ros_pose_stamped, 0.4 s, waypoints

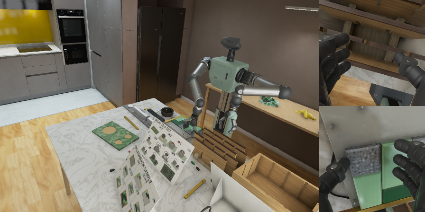R 512 59 54, -1 -23 -97, 2 -97 23, 61, tips 0 -41 145, 23 39 147, 0 38 147, -23 38 146. L 477 382 242, 40 14 -91, 22 -97 -6, 62, tips 0 41 145, 23 -39 147, 0 -39 147, -23 -39 147. Base. Camera 1671 1062 1080, -55 -69 -47, -80 59 7
right_pose: {position: {x: 0.5122, y: 0.0595, z: 0.0542}, orientation: {x: 0.993, y: 0.008, z: -0.005, w: 0.115}}
right_gripper: {position: 0.0614}
right_thumb: {thumb_x: 0.0000, thumb_y: -0.0407, thumb_z: 0.1449}
right_index: {index_x: 0.0230, index_y: 0.0387, index_z: 0.1467}
right_middle: {middle_x: 0.0000, middle_y: 0.0384, middle_z: 0.1468}
right_ring: {ring_x: -0.0230, ring_y: 0.0384, ring_z: 0.1465}
left_pose: {position: {x: 0.4766, y: 0.3816, z: 0.2421}, orientation: {x: -0.971, y: -0.101, z: -0.212, w: 0.052}}
left_gripper: {position: 0.0623}
left_thumb: {thumb_x: 0.0000, thumb_y: 0.0410, thumb_z: 0.1450}
left_index: {index_x: 0.0230, index_y: -0.0388, index_z: 0.1467}
left_middle: {middle_x: 0.0000, middle_y: -0.0390, middle_z: 0.1465}
left_ring: {ring_x: -0.0230, ring_y: -0.0390, ring_z: 0.1469}
base: {forward: 0.0000, left: 0.0000, turn_left: 0.000}

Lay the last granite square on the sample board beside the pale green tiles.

right_pose: {position: {x: 0.5135, y: 0.0652, z: 0.0534}, orientation: {x: 0.994, y: 0.007, z: -0.002, w: 0.113}}
right_gripper: {position: 0.0615}
right_thumb: {thumb_x: 0.0000, thumb_y: -0.0404, thumb_z: 0.1449}
right_index: {index_x: 0.0230, index_y: 0.0385, index_z: 0.1460}
right_middle: {middle_x: 0.0000, middle_y: 0.0382, middle_z: 0.1469}
right_ring: {ring_x: -0.0230, ring_y: 0.0381, ring_z: 0.1465}
left_pose: {position: {x: 0.4766, y: 0.3812, z: 0.2424}, orientation: {x: -0.970, y: -0.102, z: -0.214, w: 0.049}}
left_gripper: {position: 0.0616}
left_thumb: {thumb_x: 0.0000, thumb_y: 0.0413, thumb_z: 0.1450}
left_index: {index_x: 0.0230, index_y: -0.0385, index_z: 0.1467}
left_middle: {middle_x: 0.0000, middle_y: -0.0391, middle_z: 0.1464}
left_ring: {ring_x: -0.0230, ring_y: -0.0395, ring_z: 0.1469}
base: {forward: -0.0001, left: 0.0001, turn_left: 0.000}
